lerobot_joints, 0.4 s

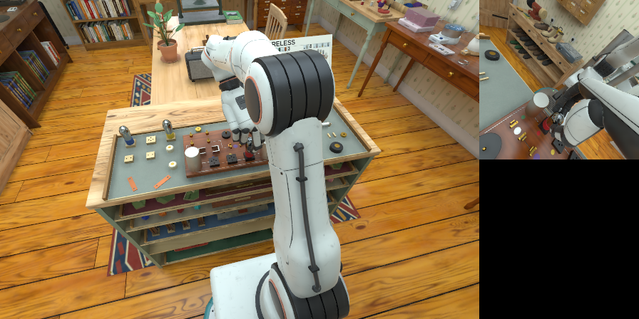R joints -5 27 86 -56 129 121, 530 -16 115, 1 -2 -100, -94 -33 0, 26, tips 21 43 176, 34 91 178, 8 89 177, -14 61 79, -31 60 72. Torso joints 462. Base. Camera 15 139 673, 62 -14 -77, -23 -97 0
{"j1.pos": -5.0, "j2.pos": 27.0, "j3.pos": 85.8, "j4.pos": -56.0, "j5.pos": 129.2, "j6.pos": 120.6, "grip.pos": 19, "thumb_x.pos": 20.6, "thumb_y.pos": 42.6, "thumb_z.pos": 175.9, "index_x.pos": 33.7, "index_y.pos": 90.8, "index_z.pos": 177.7, "middle_x.pos": 8.0, "middle_y.pos": 89.4, "middle_z.pos": 177.2, "ring_x.pos": -14.3, "ring_y.pos": 61.4, "ring_z.pos": 78.9, "little_x.pos": -31.3, "little_y.pos": 59.7, "little_z.pos": 71.8, "t1.pos": 461.6, "forward.pos": 0.0, "left.pos": 0.0, "turn_left.pos": 0.0}

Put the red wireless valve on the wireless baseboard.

{"j1.pos": -5.0, "j2.pos": 27.5, "j3.pos": 86.2, "j4.pos": -55.1, "j5.pos": 128.0, "j6.pos": 121.4, "grip.pos": 9, "thumb_x.pos": 25.6, "thumb_y.pos": 81.6, "thumb_z.pos": 161.9, "index_x.pos": 30.6, "index_y.pos": 70.7, "index_z.pos": 171.7, "middle_x.pos": 7.7, "middle_y.pos": 72.7, "middle_z.pos": 170.5, "ring_x.pos": -14.5, "ring_y.pos": 61.9, "ring_z.pos": 78.5, "little_x.pos": -30.7, "little_y.pos": 59.7, "little_z.pos": 71.8, "t1.pos": 460.8, "forward.pos": 0.0, "left.pos": 0.0, "turn_left.pos": 0.0}
